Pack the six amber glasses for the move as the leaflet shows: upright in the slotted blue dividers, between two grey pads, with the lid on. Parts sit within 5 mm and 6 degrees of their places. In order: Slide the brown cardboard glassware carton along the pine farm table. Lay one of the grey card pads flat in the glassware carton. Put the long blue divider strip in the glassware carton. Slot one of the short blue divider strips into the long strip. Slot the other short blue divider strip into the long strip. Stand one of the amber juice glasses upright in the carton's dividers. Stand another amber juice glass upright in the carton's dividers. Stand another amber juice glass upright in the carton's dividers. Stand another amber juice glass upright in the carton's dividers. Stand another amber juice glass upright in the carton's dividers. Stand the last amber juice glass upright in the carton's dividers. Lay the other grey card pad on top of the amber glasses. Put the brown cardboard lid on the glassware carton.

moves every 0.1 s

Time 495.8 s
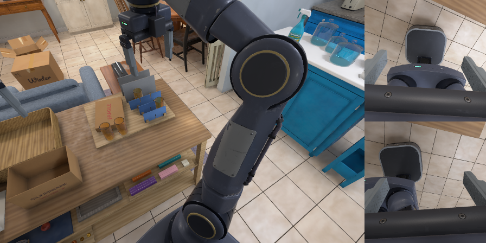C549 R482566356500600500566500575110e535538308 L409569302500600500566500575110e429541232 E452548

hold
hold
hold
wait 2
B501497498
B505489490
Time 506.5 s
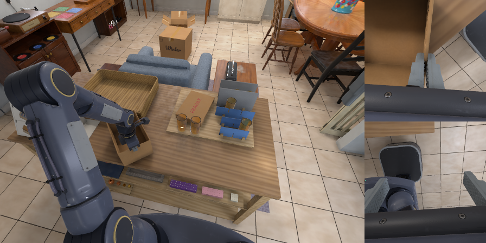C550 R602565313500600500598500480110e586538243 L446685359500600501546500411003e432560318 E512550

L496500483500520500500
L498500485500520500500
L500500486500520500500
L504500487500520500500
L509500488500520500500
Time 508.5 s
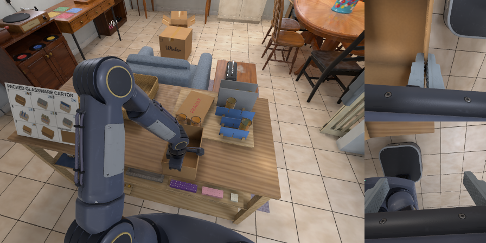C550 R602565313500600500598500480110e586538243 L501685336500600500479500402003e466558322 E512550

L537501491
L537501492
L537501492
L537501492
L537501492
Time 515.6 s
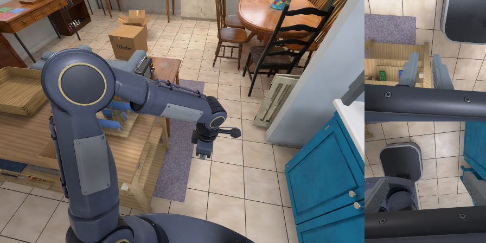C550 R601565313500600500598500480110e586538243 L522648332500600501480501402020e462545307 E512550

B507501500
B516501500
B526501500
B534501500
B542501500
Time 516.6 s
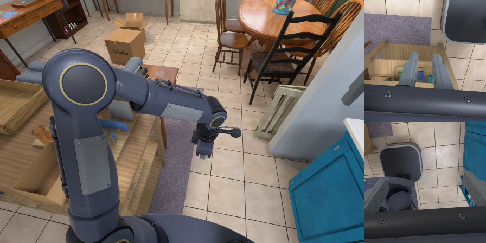C550 R602565313500600500598500480110e586538244 L523648332500600501479501402020e463545307 E512550

B568503501
B569502501
B567502500
B565502500
B563502500
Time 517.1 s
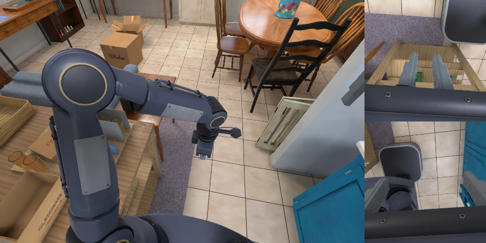C550 R602565313500600500598500480110e586538243 L523648332500600501480501402020e462545307 E512550

B557502500
B551502501
B544502501
L499499498 B537501500
B531501500
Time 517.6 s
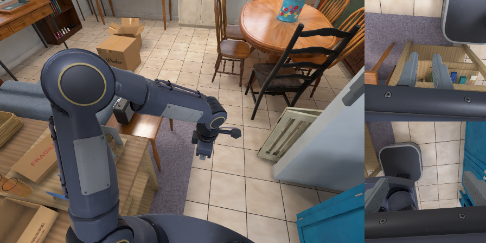C550 R601565312500600500598500480110e586538242 L523648331500600501479501402020e463545306 E512550

B522501500
B512501500
hold
hold
hold
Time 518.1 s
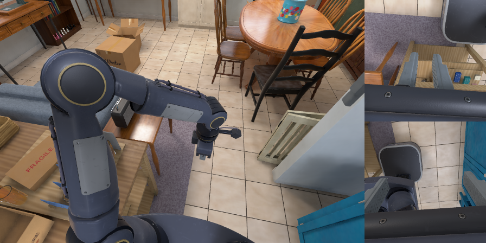C550 R601565313500600500598500480110e586538243 L523648331500600501479501402020e462545306 E512550

hold
hold
hold
hold
hold
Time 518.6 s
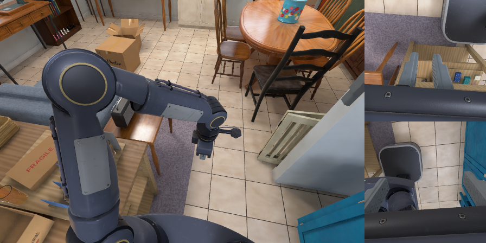C550 R602565313500600500598500480110e586538243 L523648332500600501480501402020e463545307 E512550

E512500
E536501
E569502
E601503
E625504
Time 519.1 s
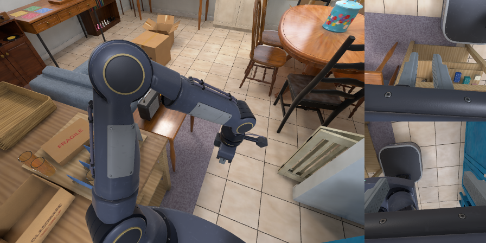C550 R618565287500600500590500457110e587538223 L546648325500600501457501410020e482545314 E526550

E640504
E642504
E631504
E609503
E576502
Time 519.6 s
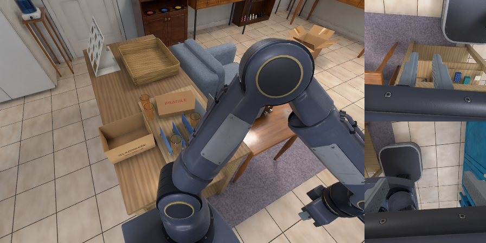C552 R627565197500600500539500408110e560537171 L598648273501600501408501462020e543545308 E567551

E542501
hold
hold
hold
hold
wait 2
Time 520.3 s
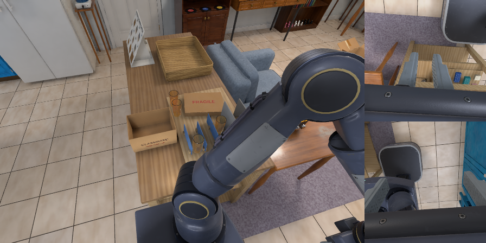C552 R621564180500600500525500403110e551537163 L603648259501600500403501476020e554545302 E576552

L496499511
L493499525
L489499541
L486499551500500500503
L484499559
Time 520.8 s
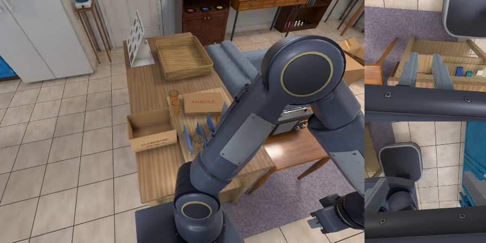C552 R621564180500600500525500403110e551537163 L599647275501600500403501476020e545543310 E576552

L483499562500499500504
L483499561
L483498563
L483498561
L483499560500500501503
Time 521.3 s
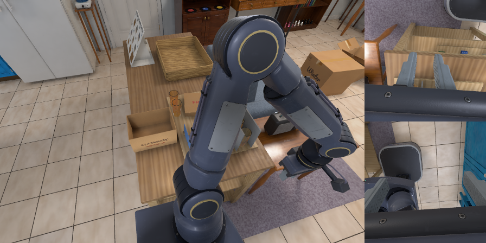C552 R621564180500600500525500403110e551537163 L590647309501600500403501475024e528541319 E576552

L483499561
L484499562
L483499561
L484498560501500500503
L484498561
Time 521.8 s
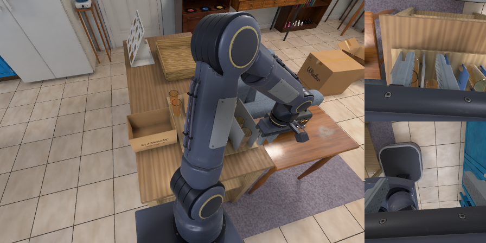C552 R621564180500600500525500403110e551537163 L581646342500600499403500475030e521541323 E576552

L483499562501499500500
L483499561
L484499560500500500503
L484499559
L485499554
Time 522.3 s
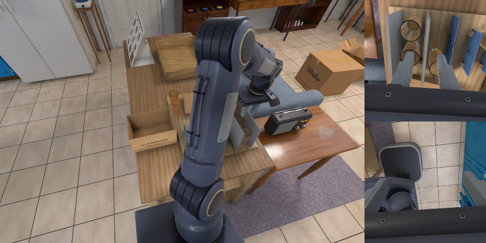C552 R621564180500600500525500403110e551537163 L572646376500600499403500474033e523546331 E576552

L488499542
L492499528
L495499514
hold
hold
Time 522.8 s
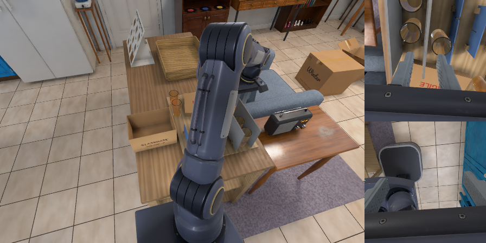C552 R621564180500600500525500403110e551537163 L568646390500600499403500474033e525550336 E576552

hold
hold
hold
L500499498
hold
hold
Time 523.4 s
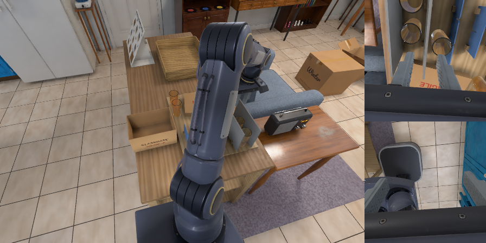C552 R621564180500600500525500403110e551537163 L568646390500600500403500474033e525550336 E576552

hold
L498509499
L498520499
L497533499
L497541499
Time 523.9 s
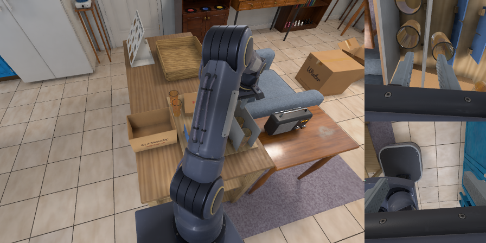C552 R621564180500600500525500403110e551537163 L567657390500600499403500474033e527553339 E576552

L497542498
L498536499501499500500
L498528499
L499522499
L499511500
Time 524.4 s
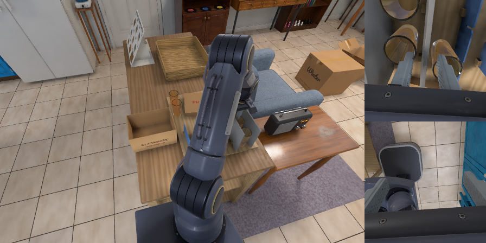C552 R621564180500600500525500403110e551537163 L567674389500600500404500473033e532561345 E576552

hold
hold
L500499499500500499467
L500499499
hold
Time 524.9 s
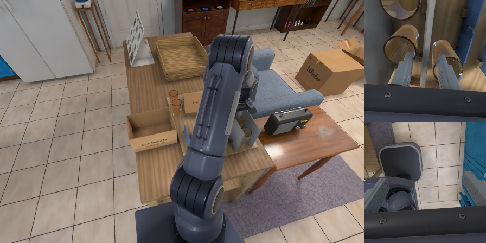C552 R621564180500600500525500403110e551537163 L567675390500600500404500473032e532561346 E576552

hold
L499499499
hold
hold
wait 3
L499489500500501501500
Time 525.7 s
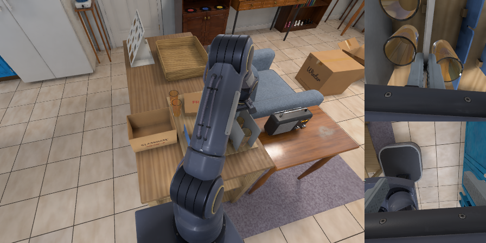C552 R621564180500600500525500403110e551537163 L567674390500600500404500473005e532561346 E576552

L499476500
L499460499
L499448499
L494443499500497500500
L484445499500492500500
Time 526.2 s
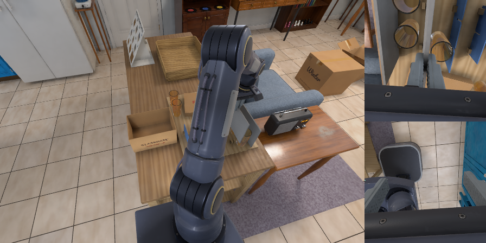C552 R621564180500600500525500403110e551537163 L566652390500600500404500472005e525551337 E576552

L466459499500483500500
L449477499500475500500
L439490499500470500500
L437498499500468500500
L437501499500467500500
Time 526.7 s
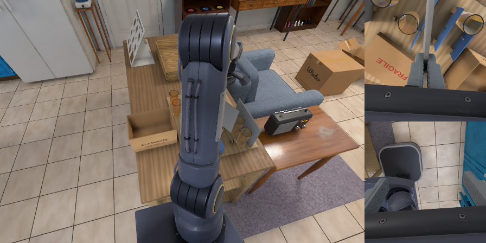C552 R621564180500600500525500403110e551537163 L540640389500600501427500432005e513543326 E576552

L435501499500467500500
L435501499500468500500
L436501499500468500500
L437501499500468500500
L436501499500467500500
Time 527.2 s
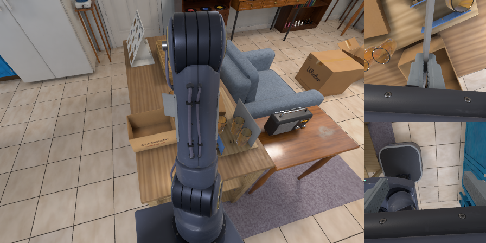C552 R621564180500600500525500403110e551537163 L504641389500600501482501402005e509541323 E576552

L436501499500468500500
L437501499500468501500
L438501499500468501500
L441501499500471500500
L455500499500478500500
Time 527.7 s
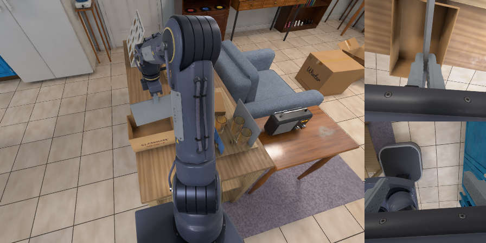C552 R621564180500600500525500403110e551537163 L470642388500600500541500409005e507546330 E576552

L469500499500484500500
L484500500500492501500
hold
hold
hold
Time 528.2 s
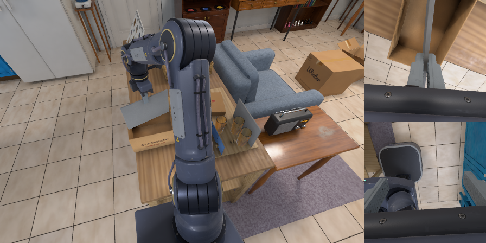C552 R621564180500600500525500403110e551537163 L462642389499600500554500416005e506548334 E576552

L501510498
L502523497500501499500
L503533493498504498500
L504538487494509497500
L505541482491515496500
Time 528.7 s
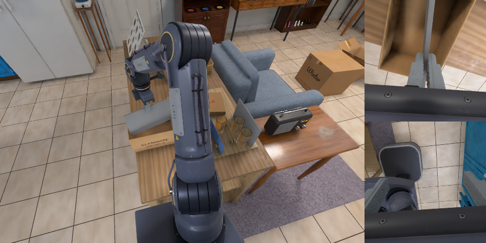C552 R621564180500600500525500403110e552537163 L463656386502600495548495412005e504553340 E576552

L505541479489517495500
L505535482491514496500
L504529486494510497500
L502523490497506498500
L501517495499502499519
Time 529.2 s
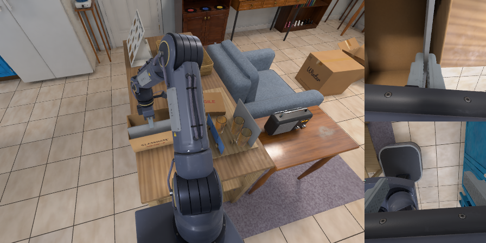C552 R621564180500600500525500403110e552537163 L466675377506598480526479406005e502562349 E576552

L500508498
hold
L500499499
hold
hold
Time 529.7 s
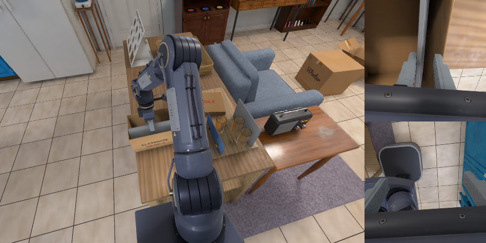C552 R621564180500600500525500403110e552537163 L466677377506598480526479406024e501564350 E576552

L499500501501500500509
L498502507507500502500
L496505513513500504514
L494510519514500504500
L493516523511500503511
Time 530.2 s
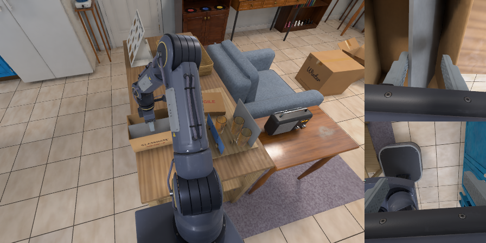C552 R621564180500600500525500403110e551537163 L464680383502600495526495404047e500563349 E576552

L493521524506500501500
L494522521
L495522517
L497520513
L498511507
